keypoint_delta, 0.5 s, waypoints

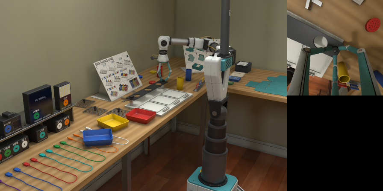R 148 856 2595, 0 100 -1, 58 0 81, 24, tips 0 -18 198, 16 9 199, -16 9 199. Base. Camera 1794, 0 35 93, 100 0 0

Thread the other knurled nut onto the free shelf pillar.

R500500500484501513517500490t500526490i461479480m541480479 B500500500
